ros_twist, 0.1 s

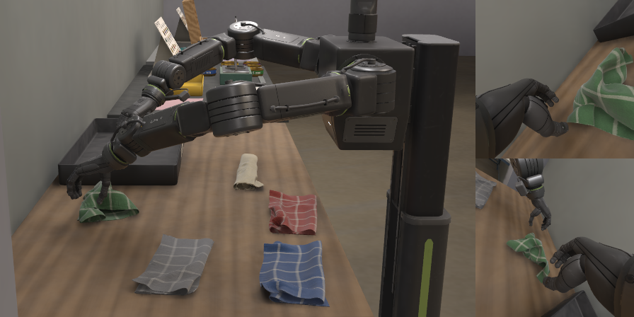R 593 -112 143, 12 13 -98, 69 70 18, 26, tips 12 20 104, 17 59 105, 3 59 105, -11 59 102, -23 61 92. L 674 101 70, 20 -6 -98, -94 27 -20, 40, tips 12 -13 104, 18 -65 106, 4 -66 105, -11 -66 102, -23 -68 92. Base. Camera 380 1544 570, -3 -96 -27, -100 3 1

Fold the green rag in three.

right_twist: {linear: {x: 0.000, y: 0.000, z: 0.000}, angular: {x: 0.00, y: 0.00, z: 0.00}}
right_gripper: {position: 0.026}
right_thumb: {thumb_x: 0.000, thumb_y: 0.000, thumb_z: 0.000}
right_index: {index_x: 0.000, index_y: 0.000, index_z: 0.000}
right_middle: {middle_x: 0.000, middle_y: 0.000, middle_z: 0.000}
right_ring: {ring_x: 0.000, ring_y: 0.000, ring_z: 0.000}
right_little: {little_x: 0.000, little_y: 0.000, little_z: 0.000}
left_twist: {linear: {x: 0.018, y: -0.005, z: -0.108}, angular: {x: 0.00, y: 0.00, z: 0.00}}
left_gripper: {position: 0.042}
left_thumb: {thumb_x: 0.000, thumb_y: 0.000, thumb_z: 0.000}
left_index: {index_x: 0.000, index_y: 0.000, index_z: 0.000}
left_middle: {middle_x: 0.000, middle_y: 0.000, middle_z: 0.000}
left_ring: {ring_x: 0.000, ring_y: -0.010, ring_z: 0.000}
left_little: {little_x: 0.000, little_y: 0.000, little_z: 0.000}
cmd_vel: {linear: {x: 0.000, y: 0.000}, angular: {z: 0.00}}
